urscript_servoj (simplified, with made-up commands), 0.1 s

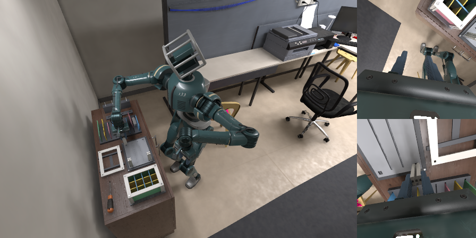R joints 84 39 -98 96 84 -79 -13, 476 -172 899, 0 0 -100, 94 -34 0, 22. L joints 139 75 -125 123 -74 94 -136, 349 330 1078, 0 0 -100, 0 -100 0, 44. Torso joints 421. Base. Camera 741 727 1975, -46 -52 -72, -75 67 -1
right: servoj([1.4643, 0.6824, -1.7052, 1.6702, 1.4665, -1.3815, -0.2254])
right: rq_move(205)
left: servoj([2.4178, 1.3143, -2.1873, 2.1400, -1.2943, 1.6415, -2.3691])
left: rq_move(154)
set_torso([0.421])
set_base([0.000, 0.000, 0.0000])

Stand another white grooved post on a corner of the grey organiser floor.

right: servoj([1.4576, 0.6783, -1.7076, 1.6673, 1.4609, -1.3756, -0.2230])
right: rq_move(255)
set_base([0.000, 0.000, -0.0001])
